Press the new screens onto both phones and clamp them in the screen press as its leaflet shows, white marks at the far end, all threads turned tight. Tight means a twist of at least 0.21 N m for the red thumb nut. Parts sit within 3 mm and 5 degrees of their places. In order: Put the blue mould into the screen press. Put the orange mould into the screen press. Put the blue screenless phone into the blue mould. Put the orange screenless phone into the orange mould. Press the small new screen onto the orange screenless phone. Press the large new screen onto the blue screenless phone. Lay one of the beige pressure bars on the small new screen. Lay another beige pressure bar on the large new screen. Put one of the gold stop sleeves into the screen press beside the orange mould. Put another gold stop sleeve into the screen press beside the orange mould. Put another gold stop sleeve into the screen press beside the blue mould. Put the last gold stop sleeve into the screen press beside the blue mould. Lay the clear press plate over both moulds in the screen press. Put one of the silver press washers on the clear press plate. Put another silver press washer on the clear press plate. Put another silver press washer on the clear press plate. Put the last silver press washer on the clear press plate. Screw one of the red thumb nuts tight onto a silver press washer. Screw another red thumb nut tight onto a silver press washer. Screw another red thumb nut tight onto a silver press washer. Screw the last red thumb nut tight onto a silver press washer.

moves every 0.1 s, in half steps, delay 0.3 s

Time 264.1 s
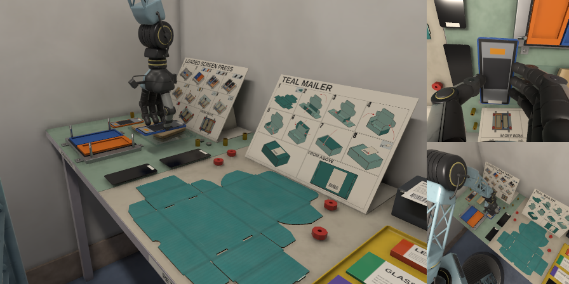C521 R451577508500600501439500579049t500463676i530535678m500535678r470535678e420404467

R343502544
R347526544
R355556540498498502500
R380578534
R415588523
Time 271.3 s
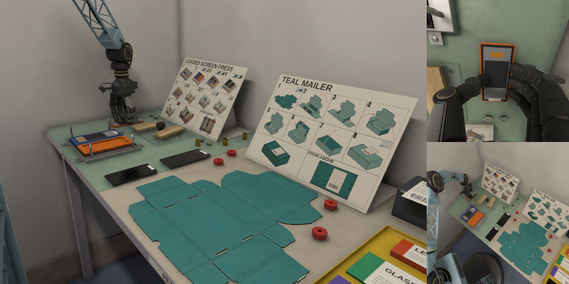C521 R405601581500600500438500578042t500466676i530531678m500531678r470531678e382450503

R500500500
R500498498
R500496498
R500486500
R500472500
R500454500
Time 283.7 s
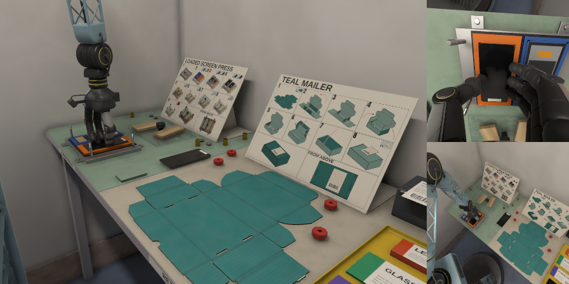C521 R407596506500600500438500578040t500466675i530529677m500529677r470529677e399414484

R500506498
R500500498
R500500500
R500500500
hold
hold
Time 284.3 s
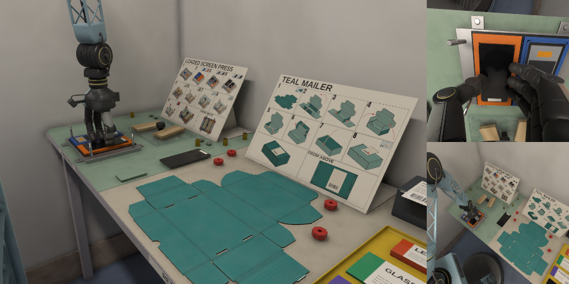C521 R407596506500600500438499578040t500466675i530530678m500530678r470530678e400413484

Rt500505499i500498500m500498500r500497499
Rt500502500i500501500m500501500r500500499
Rt500498500i500503500m500503500r500503500
Rt500497500i500504500m500504500r500504500
Rt500496500m500504500r500504500
R500500500
R502494500t500497501i500501500
R506484499
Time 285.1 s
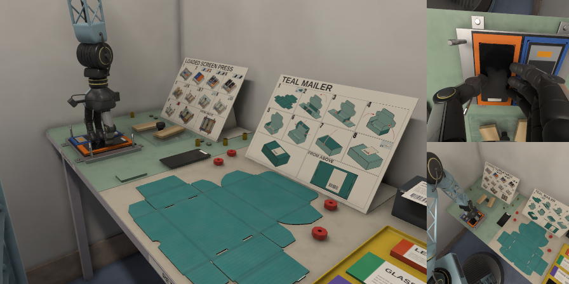C521 R407596506499600500438499578044t500465675i530533678m500533678r470532678e400413484

R521460494t500499500
R544438486t500501500
R585428477
R618434467
R645454460500502500500
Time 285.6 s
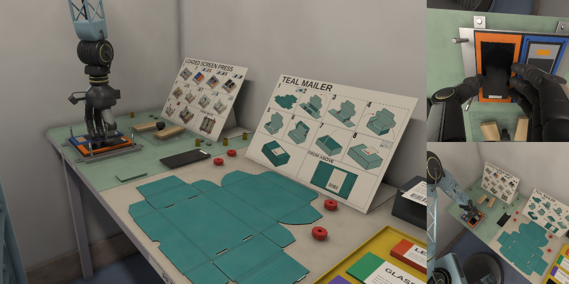C521 R410591505499600500438499578049t500462676i530534678m500534678r470534678e402407479

R655476458
R657492456e592510445
R655502458498500498500e589520450
R649518459e590534456
R639536461e591548461
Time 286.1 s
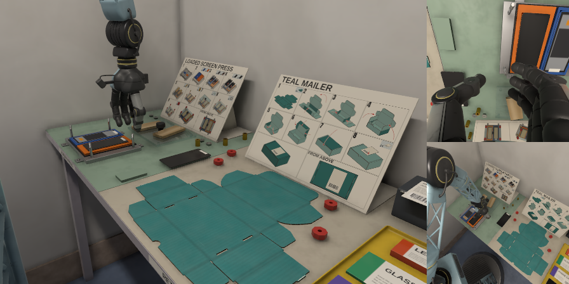C521 R442579496499600501438499579048t500463676i530534678m500534678r470534678e424401462

R610560468e578564480
R576570480e560568495
R537558489
R511534496
R500514500
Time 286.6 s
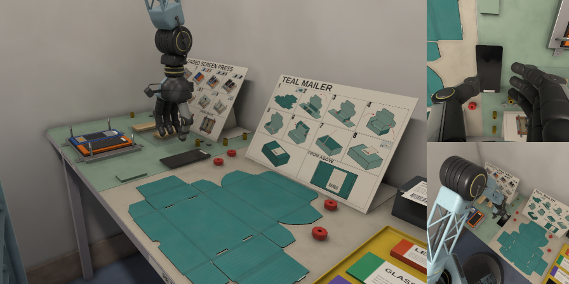C521 R476587487499600500438500579048t500463676i530534678m500534678r470534678e445414454

hold
hold
hold
R498506500t500498500i500502500m500502500r500502500
R498514500t500495500i500506500m500505500r500505500
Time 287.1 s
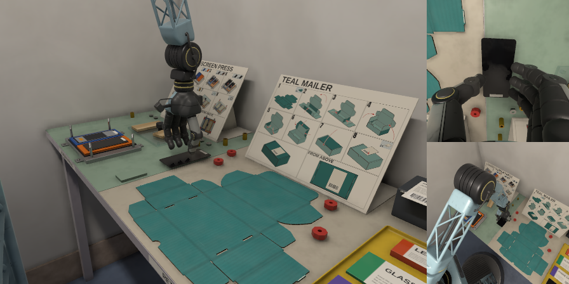C521 R479594486500600500438500579048t500463676i530534678m500534678r470534678e447418455

R498522500t500494500i500506500m500506500r500506500
R500522500
R500522500
R500520500
R500514500
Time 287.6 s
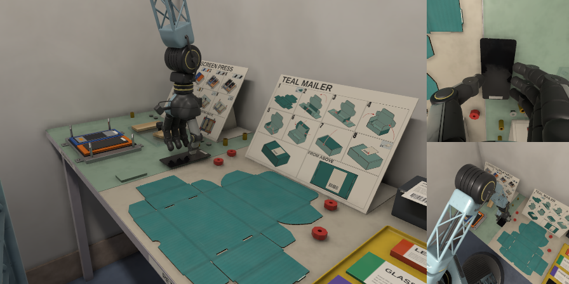C521 R478597486500600500438500579058t500459676i530539678m500540678r470539678e448421456

R500508500
R500504500
hold
hold
Rt500504500i500497500m500497500r500497500
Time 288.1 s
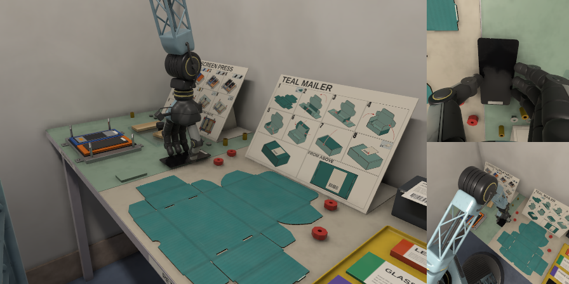C521 R478601486500600500438500579059t500458676i530540678m500540678r470540678e449423457

Rt500507500i500493500m500493500r500493500
Rt500510500i500490500m500490500r500490500
Rt500501500i500499500m500499500r500500501
Rt500504499i500498500m500498500r500499500
Rt500505498i500498499m500499499r500499499
Rt500507499i500496500m500496500r500497500
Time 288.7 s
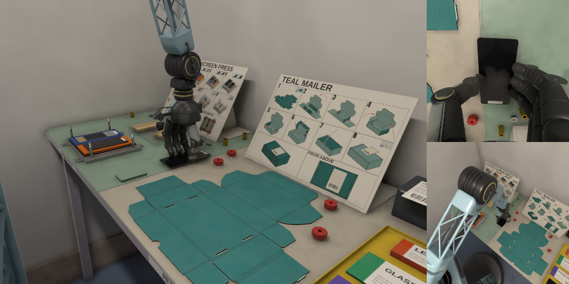C521 R478600487500600500438500579049t500463676i530535678m500535678r470535678e449423457

R498502500
hold
R500500500r500497499
R500498498m500497499
R500494498
R491484504
R477468510
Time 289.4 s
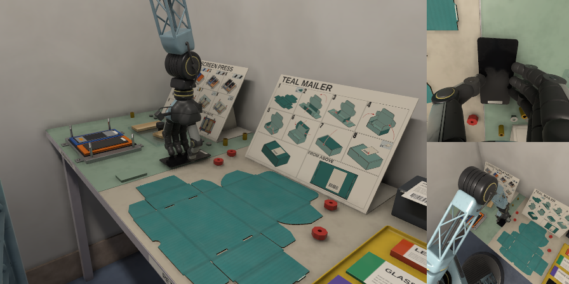C521 R478600486500600500438500579048t500463676i530535678m500535678r470535678e449423456

R449448523
R411432538
R376426555
R353430565
R346442568
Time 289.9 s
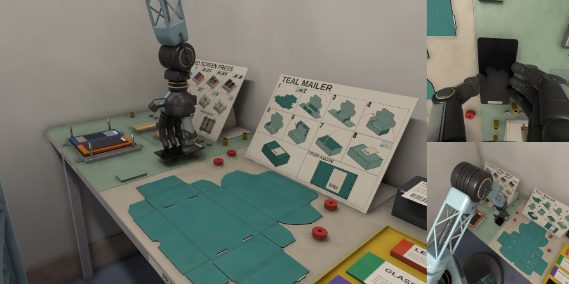C521 R469591491500600500438500579048t500463676i530535678m500535678r470535678e440414458

R344460569
R343478567
R347490566
R351504565
R353520565e390520556
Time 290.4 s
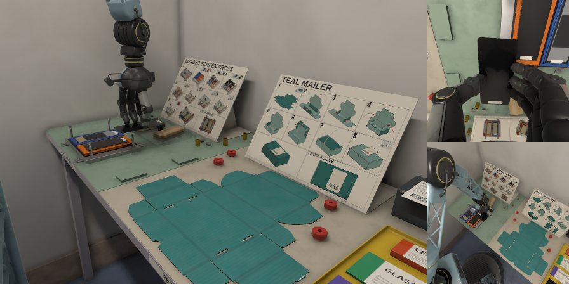C521 R431578507501600500438500579048t500463676i530535678m500535678r470535678e410401470

R368542558e403538558
R396564545e429554557
R436570528e462560547
R472552513e487544531
R493528505
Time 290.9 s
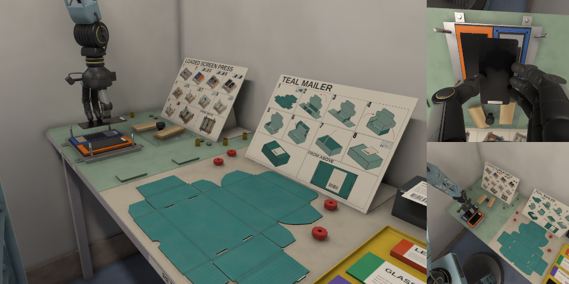C521 R397585522501600499438501579048t500463676i530535678m500535678r470535678e385407484

hold
hold
R502500500
hold
hold
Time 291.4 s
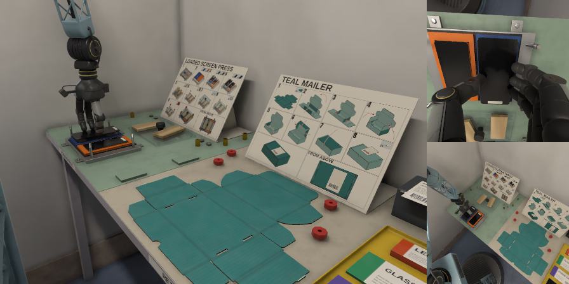C521 R393593524500600500438500579048t500463676i530535678m500535678r470535678e383414488

R500502500
R500506500500500502500
R500510502
R500510502
R500510500
R500510500
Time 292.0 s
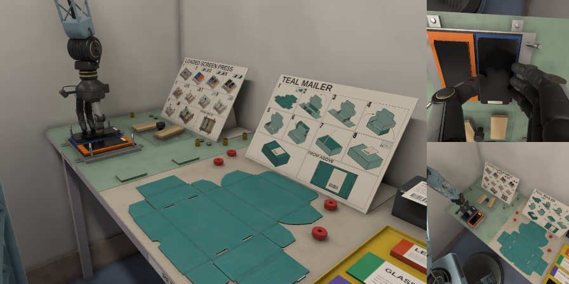C521 R393594524499600500438500579048t500463676i530535678m500535678r470535678e384415489

R502512500
R500514500
R500518498
R500526498
R500530498
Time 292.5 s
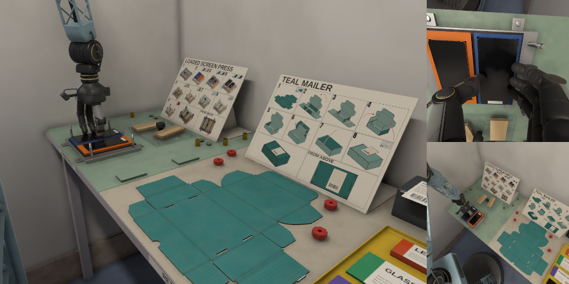C521 R393596524499600500438500579048t500463676i530535678m500535678r470535678e385417490

R500532498
hold
R500530498
R500522498
R502514498
R502506498
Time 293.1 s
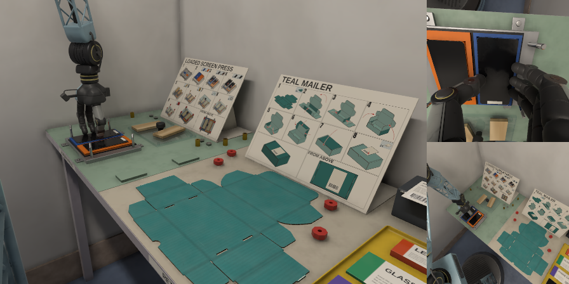C521 R393596524500600500438500578048t500463675i530535678m500535677r470535677e384417490

R500500498
R500500498
hold
hold
R500500498500498500500
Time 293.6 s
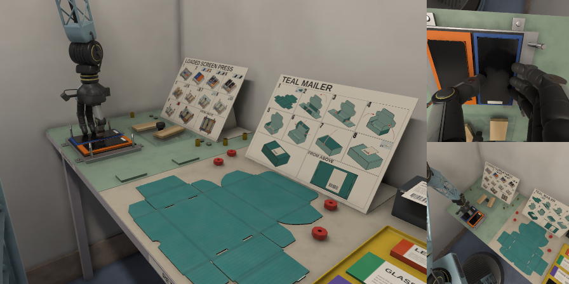C521 R393596524499600500438500579048t500464676i530535678m500535678r470535678e385417490

Rt500504499i500498499m500498500r500498500
Rt500500499i500501499m500501500r500501500
Rt500496500i500503500m500503500r500503500
R500500500i500503500m500503500
Rt500495500
R500496502t500496500
R502486502
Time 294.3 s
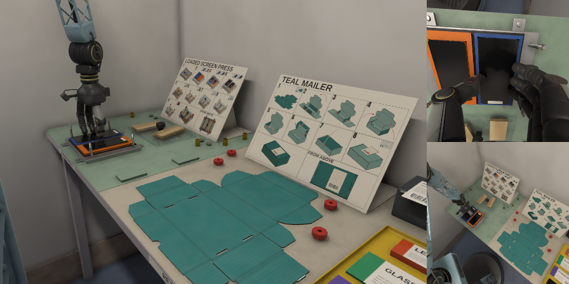C521 R393596524499600500437500578051t500463676i530537678m500537678r470537678e385417490

R512464510500502500500t500499500
R527442524t500501500
R554424551
R578422573
R600438594500502500500
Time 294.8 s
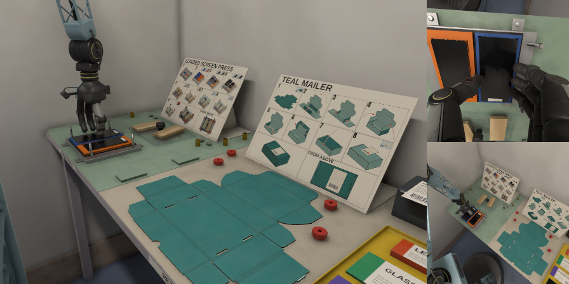C521 R395591525500600500438500578056t500459676i530538678m500538678r470538678e385412487

R609464600e544528506
R607502599
R597534590
R575560568502502498500
R551568546
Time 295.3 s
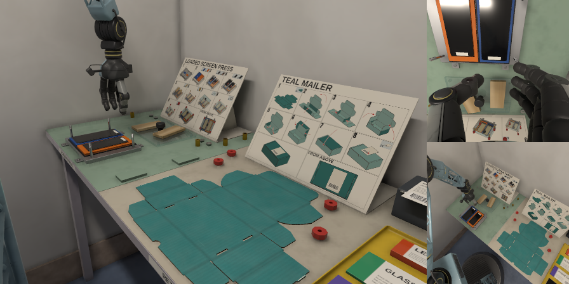C521 R417577546499600500439500579055t500459676i530538678m500538678r470538678e396414486

R522554520
R508532509
R500514502
hold
hold
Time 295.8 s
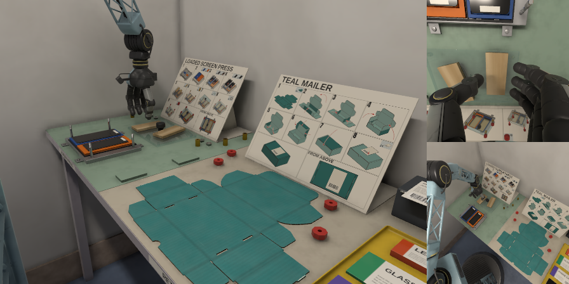C521 R431590559500600499439500580055t500459676i530538678m500538678r470538678e403431492

hold
R500506498500498500500t500501500i500498500m500498500r500499500
R500514498t500505500i500495500m500495500r500495500
R500522498
R500524500500498500500t500505500i500495500m500495500r500495500
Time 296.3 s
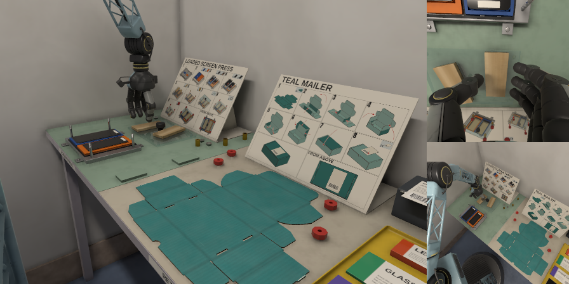C521 R431591559500600500439500580055t500459676i530538678m500538678r470538678e403432492

R500522500t500502500i500499500m500499500r500499500
R500520498t500510498i500495499m500495499r500495499
R500514498t500502500i500499500m500499500r500499500
R500510500t500506499i500496500m500496500r500497500
Rt500498501i500501501m500501501r500501501
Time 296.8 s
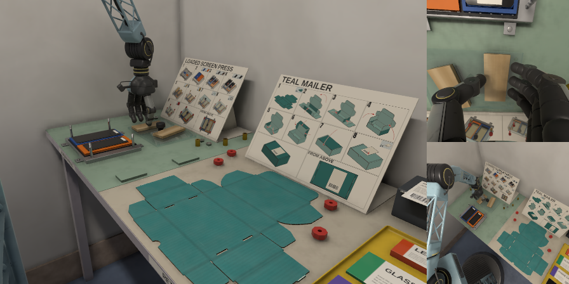C521 R431596559500600500438500578045t500464676i530533678m500533678r470533678e403436493

Rt500497501i500501500
hold
Rt500497501m500501500
Rt500497501
Rt500502501i500497500m500496500r500496500
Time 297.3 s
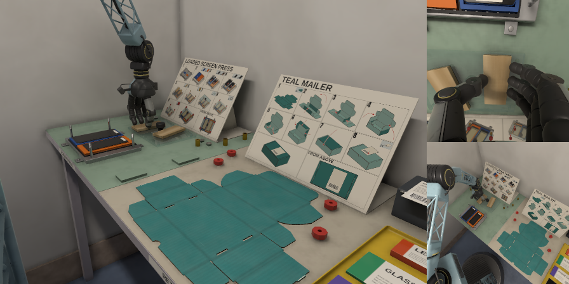C521 R431598559500600500438500579040t500468675i530531678m500531678r470531678e403437494

Rt500504501i500493500m500494500r500495500
Ri500490501r500495500
Rt500505500i500495500m500494500r500495500
Rt500506500i500495500m500494500r500495500
R502504498t500501500i500498500m500499500r500499500
R502502498t500505498i500497499m500498499r500499499
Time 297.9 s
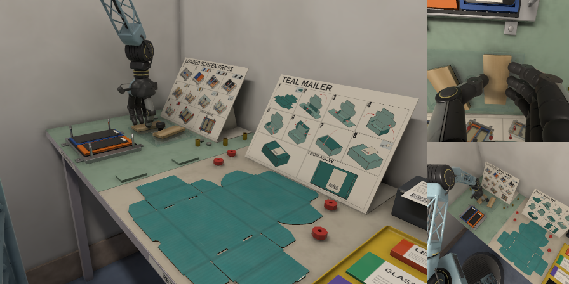C521 R431597559500600500438500579033t500470676i530526679m500527678r470527678e403437494

R500502498t500508497i500495498m500496498r500497498
R500498498t500510496i500493498m500495498r500495498
R500494498
R500482500
R500466500
R496452491
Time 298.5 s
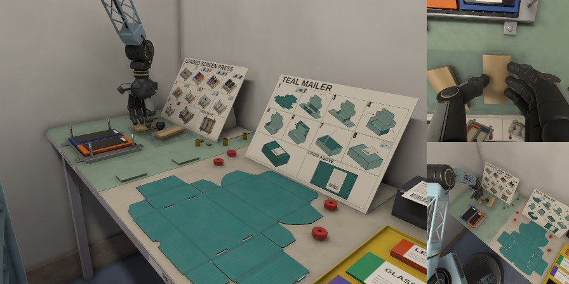C521 R431597559500600500438500579031t500471676i530525678m500526678r470526678e404436493

R490446475
R474448448
R456462410
R441478376
R432490360
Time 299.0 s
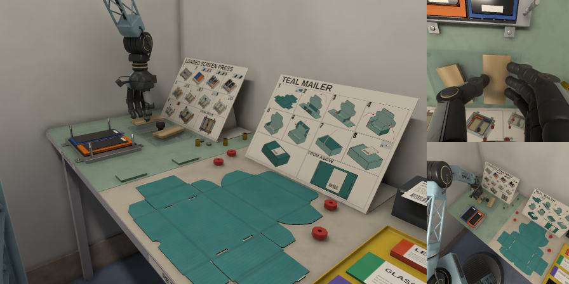C521 R430587556500600500438500579031t500471676i530525678m500525678r470526678e402424489

R429496352
R429500352
R438508367
R450520393
R467528431
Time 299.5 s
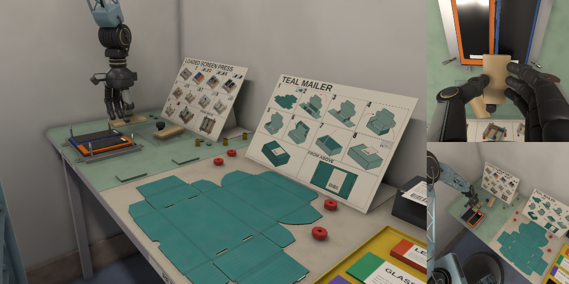C521 R412583520500600501438499578031t500471676i530525679m500525678r470526678e397406480

R483530464
R494524489
R500512498
hold
hold
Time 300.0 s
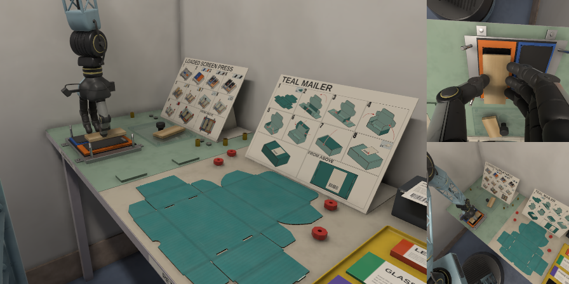C521 R405588503500600501438500579031t500471676i530525679m500525678r470526678e396406480

hold
R500504500
R500508500
R500512500
R500512502
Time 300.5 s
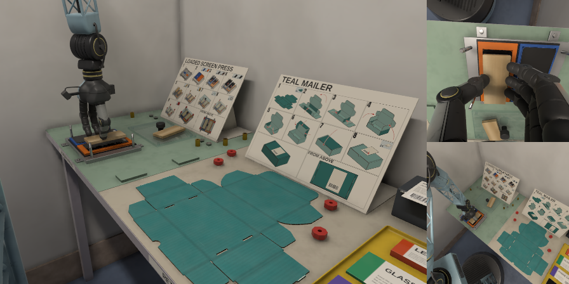C521 R405589503500600500438500579031t500471676i530525679m500525678r470526678e396407481

R500510500
R500508500
R500508500
R500506500
hold
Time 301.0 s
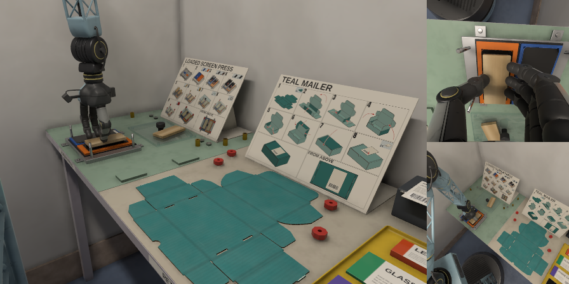C521 R405592504500600500438500579031t500471676i530525679m500525678r470526678e397410482

hold
Ri500494498
R498502500500498500500t500507498i500497499m500498499r500498499
Rt500500499i500502500m500502500r500503500
R500500500500500500500t500496500i500506500m500506500r500506500
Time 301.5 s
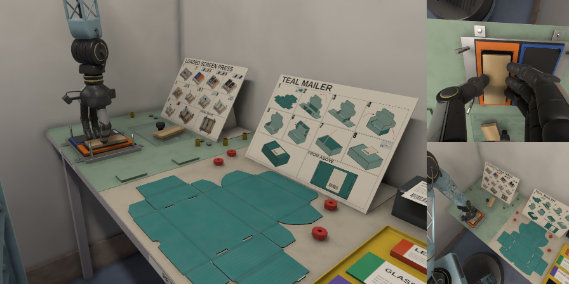C521 R405593504500600500438500579031t500471676i530525678m500525678r470525678e398410483

R500492500500504500500t500495500i500507500m500506500
R505482503500510500500t500494501m500505500
R519474515500528500500t500497500i500502500
R536472528500552500500
R557482545500580500500
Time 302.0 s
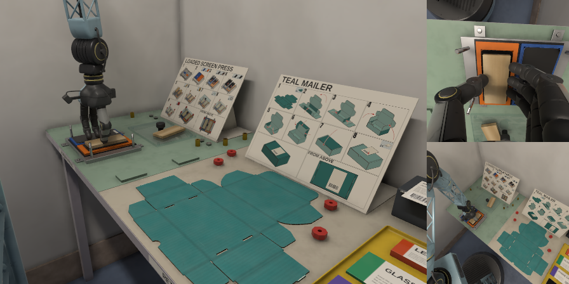C521 R405591504500600500440500580040t500467676i530531678m500531678r470531678e398409482

R571492556500598500500e486516515
R580500563500608500500e478530526
R581500569500610500500e475536531
R583500566500612500500
R585500566500610500500
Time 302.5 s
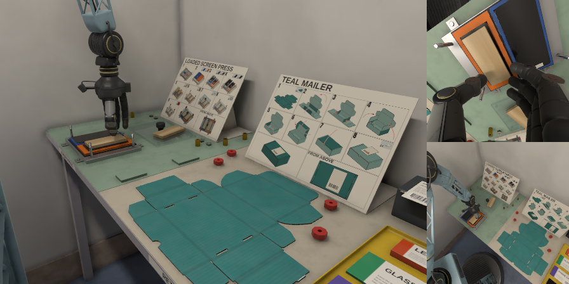C521 R419588515500600500506500600042t500466676i530532678m500532678r470531678e395410483

R581500565500606498500
R576500562500602498500
R573500558502600498500
R573500556502596500500
R571500554502592500500
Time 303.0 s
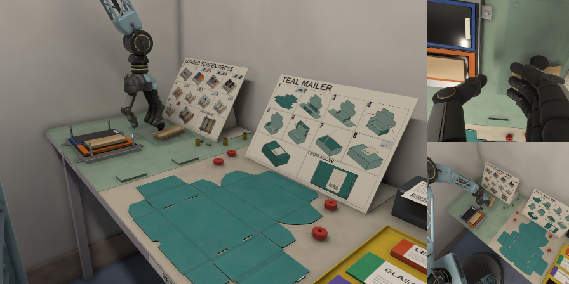C521 R440588532500600499585501553042t500466676i530532678m500532678r470531678e388423492

R568500553500590500500
R564502552500588498500
R557502547502582498500
R548506540502572498500e505560515
R533512525502550500500e508548511
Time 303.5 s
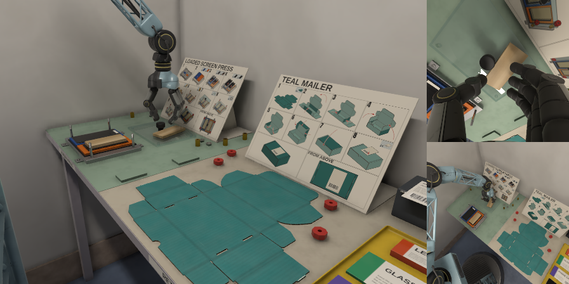C521 R458588545499600499597500475042t500466676i530532678m500532678r470531678e387440499

R516520511502526500500
R507514503
hold
hold
R498500500500500500500
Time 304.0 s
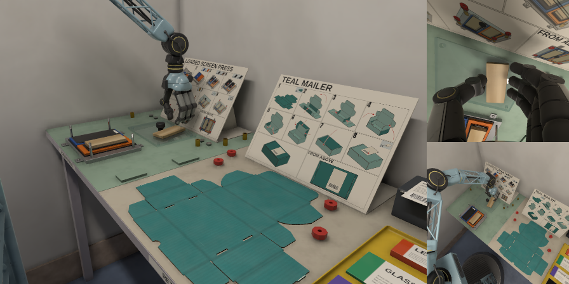C521 R465591551500600500580500440042t500466676i530532678m500532678r470531678e389451501

hold
hold
R499508496
R499516496
R499522494500502500500
R499522496
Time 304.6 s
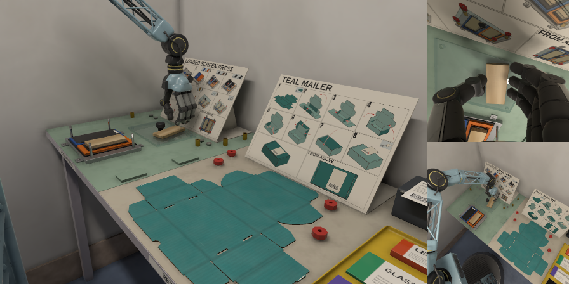C521 R465591551500600500580500441042t500466676i530532678m500532678r470531678e389451501

R500522498
R500518500
R500512500
R500508500
hold
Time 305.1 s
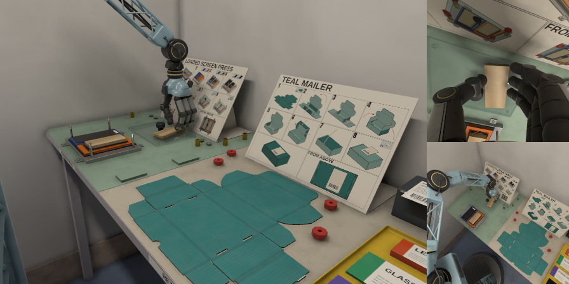C521 R465597551500600500580500440042t500466676i530532678m500532678r470531678e390454502

hold
hold
Rt500503500i500496500m500496500r500497500
Rt500506500i500495500m500493500r500494500
Rt500509500i500495500m500494500r500490500
R500502498t500504500i500495500m500501500r500501500
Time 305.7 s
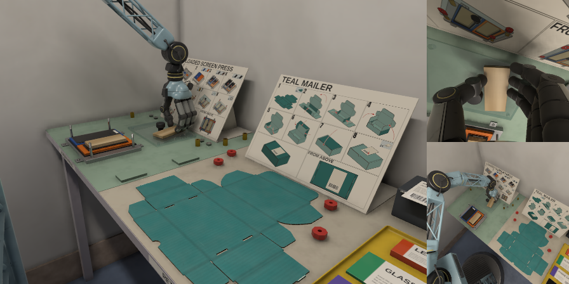C521 R465598551500600500580500440041t500467675i530530678m500531678r470531678e390455502

R502502498t500504501i500495500
R504502497t500501500i500499500m500498500r500499500
R505500495t500505499i500498499m500495499r500495499
R505500495t500508497i500497498m500493499r500492499
R503496495t500510497i500496499m500494499
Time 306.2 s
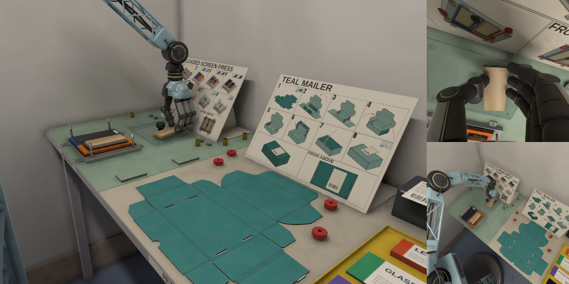C521 R465597550500600500580501440034t500471676i530525679m500528678r470528678e390454502

R502492498i500495499
R500478500
R498462500t500509497
R494444499i500495498
R482438493500502500500
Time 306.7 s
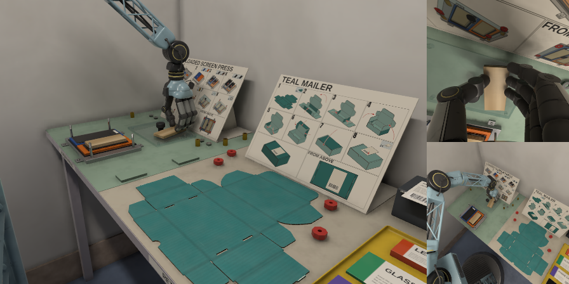C521 R466596550500600500580500440031t500472676i530526678m500526678r470526678e390453502

R450440484498506500500e446442495
R416450472498510500500e422436494
R380466463498514500500e403432491
R360480454500516500500e394432484
R349492450498516500500
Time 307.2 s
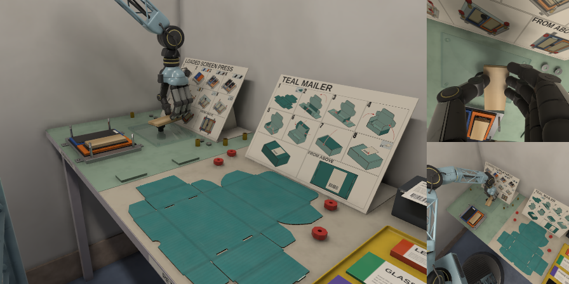C521 R457582547500600500578500437031t500472676i530526678m500526678r470526678e380439500

R345500451498516500500
R349504452498516500500
R360512454498516500500
R387532461498514500500e431494490
R420550474498510502500e456516502
